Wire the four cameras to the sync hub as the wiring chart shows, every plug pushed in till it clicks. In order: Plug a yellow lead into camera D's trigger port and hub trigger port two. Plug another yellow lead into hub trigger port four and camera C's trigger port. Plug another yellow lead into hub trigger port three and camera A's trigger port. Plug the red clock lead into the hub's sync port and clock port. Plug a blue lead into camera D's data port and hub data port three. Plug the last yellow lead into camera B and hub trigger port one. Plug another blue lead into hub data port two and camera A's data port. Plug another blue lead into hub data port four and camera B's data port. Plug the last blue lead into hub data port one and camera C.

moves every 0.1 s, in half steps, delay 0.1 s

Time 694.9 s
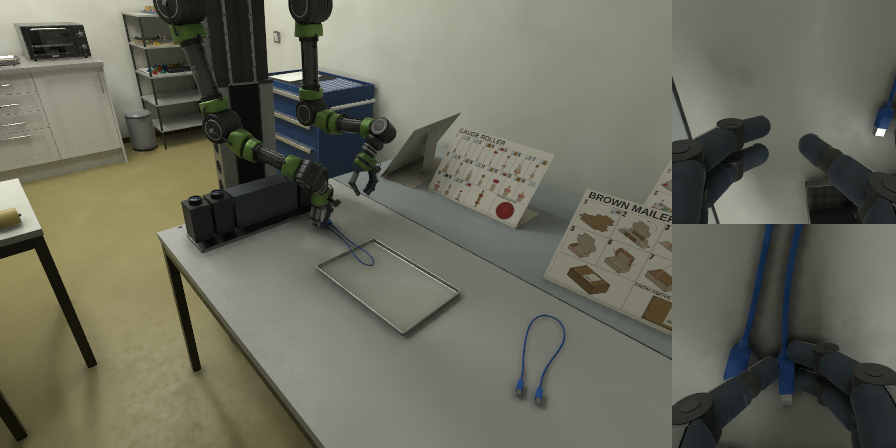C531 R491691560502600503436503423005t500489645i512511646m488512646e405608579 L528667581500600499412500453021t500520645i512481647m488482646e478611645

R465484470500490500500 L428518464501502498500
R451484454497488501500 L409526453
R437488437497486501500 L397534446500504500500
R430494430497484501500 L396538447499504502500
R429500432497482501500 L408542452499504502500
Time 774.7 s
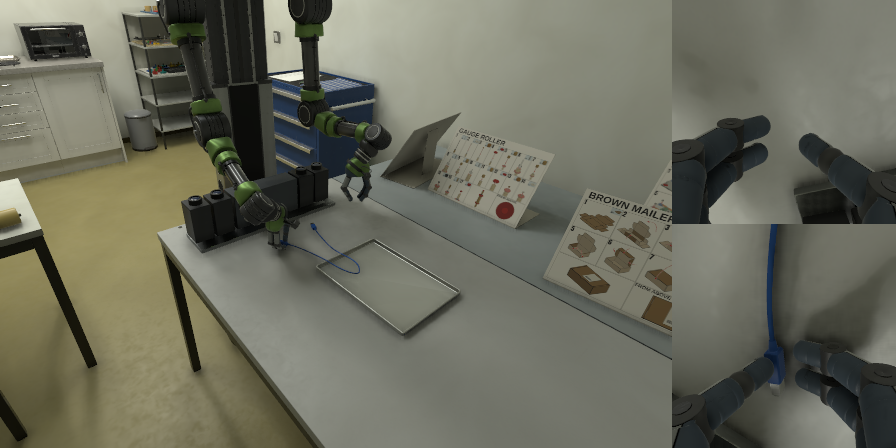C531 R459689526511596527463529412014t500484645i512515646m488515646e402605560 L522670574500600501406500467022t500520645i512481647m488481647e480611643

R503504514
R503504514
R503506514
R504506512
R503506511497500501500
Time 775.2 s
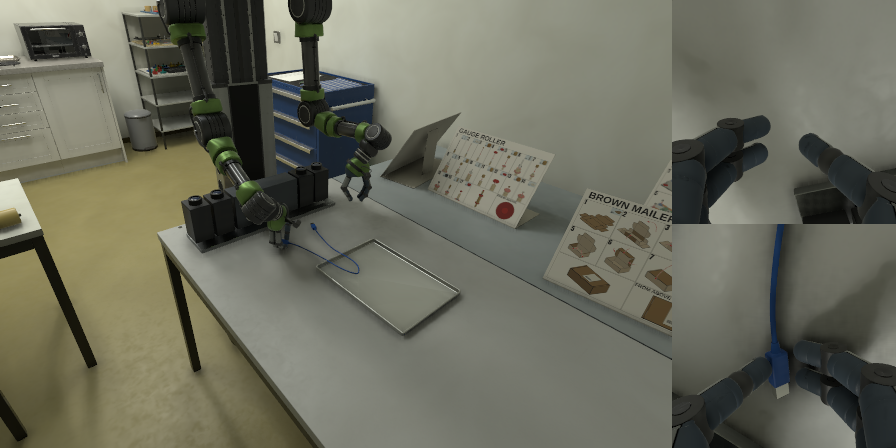C531 R460690528511596527463529412016t500482646i512516646m488516647e402605561 L522670574500600501406500467022t500520645i512481647m488481647e480611643

R501504510493500503500
R501504510485500505500
R502504513478500510500
R503504511471500513500i500501501m500501501
R501504510469500512500t500502500i500497501m500497501
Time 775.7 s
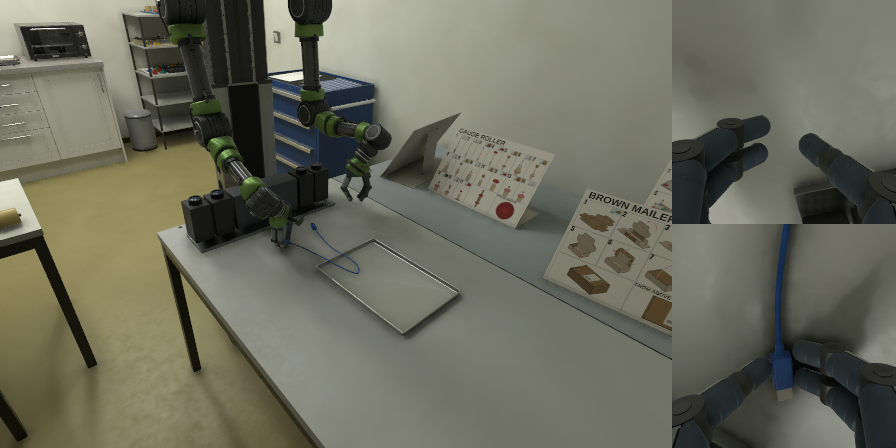C531 R460691530507598518462520409015t500483646i512515646m488515646e400607566 L522670574500600501406500467022t500520645i512481647m488481647e480611643

R500502504475500510500t500501500m500496501
R498502503482500506500i500496500m500495500
R499502502491500504500i500495500m500500499
Rt500505498i500497499m500497499
Rt500512495i500494497m500493497
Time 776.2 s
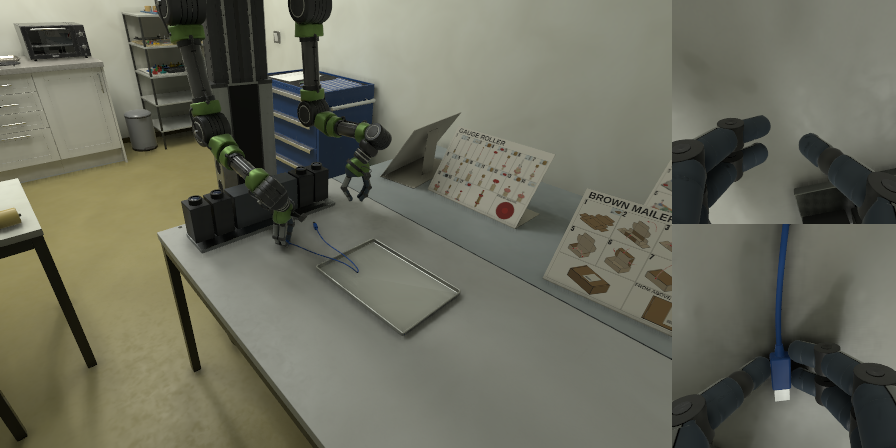C531 R460691530501600503462504408012t500482646i512511647m488512646e397609572 L522670574500600501406500467022t500520645i512481647m488481647e480611643

Rt500518492i500490495m500488495
Rt500516494i500490496m500489496
Rt500512496i500492497m500491497
Ri500492497
hold
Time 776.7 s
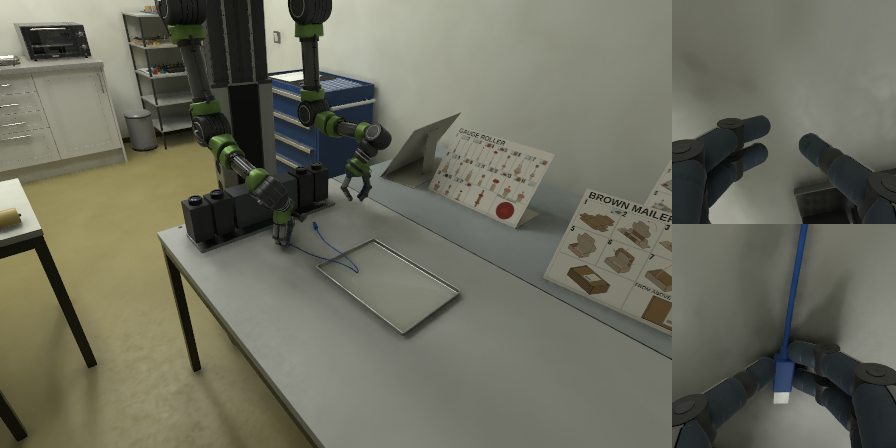C531 R461691530501600503462503408008t500486645i512511646m488511646e397609572 L522670574500600501406500467022t500520645i512481647m488481647e480611643

R495496501500502500500 L494500499
R491486499500506500500 L485502498
R481478493499512502500 L470508491499502497500
R469474481497518501500 L453514481
R459478471497522501500 L439520472498502499500
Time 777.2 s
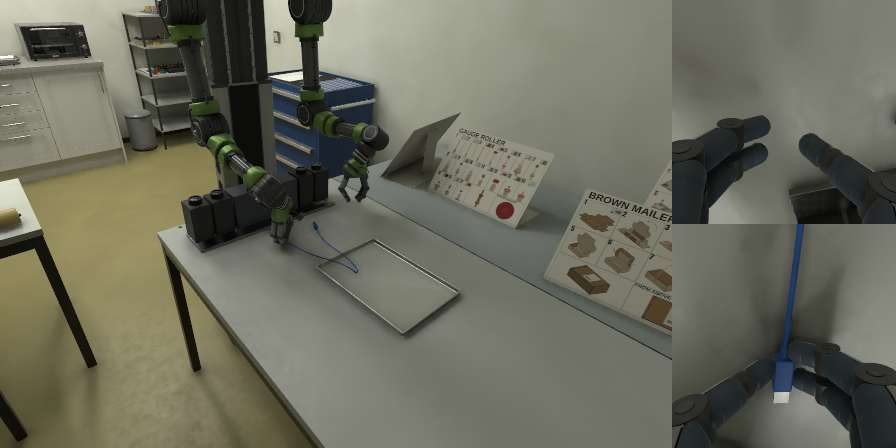C531 R459689529501600503458503409008t500486645i512511646m488511646e396609573 L519671573500600501406500467022t500520645i512481647m488481647e479611643

R454486460497524501500 L432524466500504500500
R454492460496524502500 L429526463
R458496465496520502500 L427528462500504500500
R469496474497516501500 L426526464
L425526466497504501500
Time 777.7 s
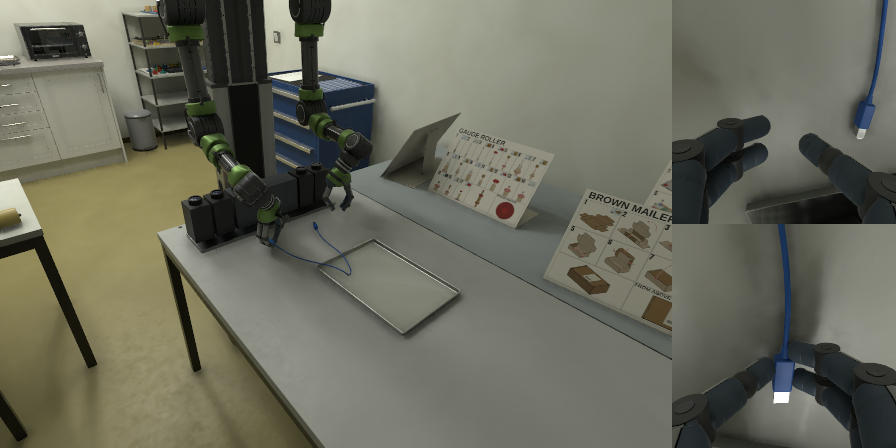C531 R449686521500600501443501418008t500486645i512511646m488511646e392610575 L504676565501600501405501470022t500520645i512481647m488481647e478612644

L428524468
R497500501 L433522468
R499500502499500502500 L442520472497502501500
L455516477
R499498502 L469512486
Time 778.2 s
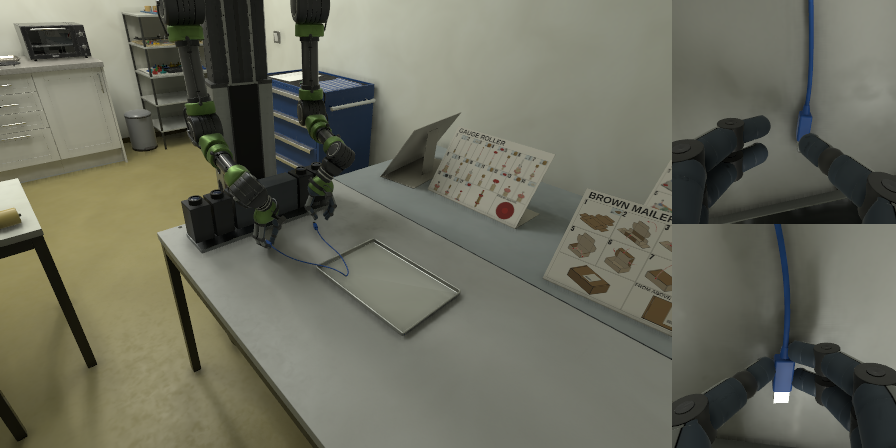C531 R448686520500600500441500419008t500486645i512511646m488511646e391610576 L489682557501600500404501471022t500520645i512481647m488481647e478611643

L483504494
hold
hold
L499500502
hold
L501502503500500504500t500499500i500502500m500502500
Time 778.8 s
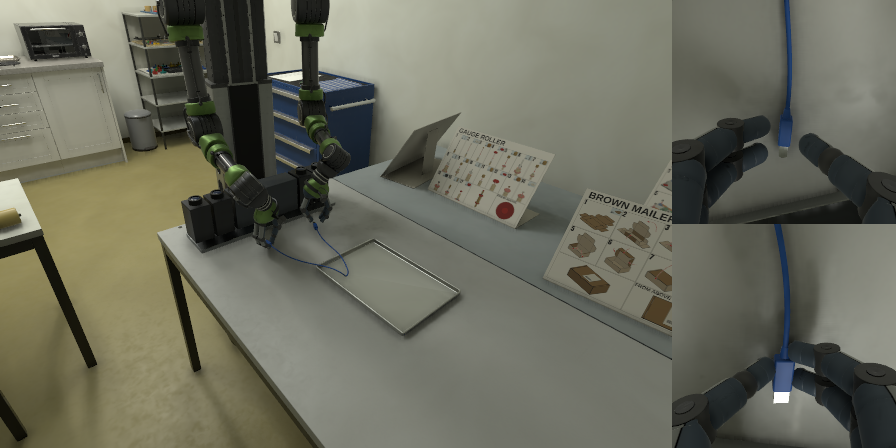C531 R448686520500600500441500419008t500486645i512511646m488511646e391610576 L486683556501600500404501472022t500520645i512481647m488481647e478611643

L505508503496500514500t500494498i500505498m500505498
L510516504493500524500t500499500i500502500m500502500
L511522505491500530500t500493498i500506498m500506498
L511524505490500531500t500501500i500500501m500500501
L511522505492502533500t500494498i500505498m500505498
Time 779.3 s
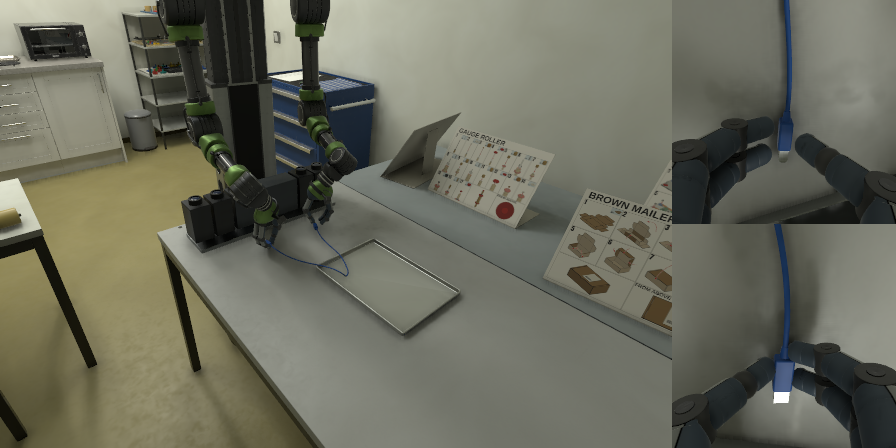C531 R448686520500600500441500419008t500486645i512511646m488511646e391610576 L487685556491600497404491472016t500517645i512484646m488484646e479611641

L510520504492502528500t500502502i500498501m500498501
L505516503
L502512501
L495508501
L490506501t500502500
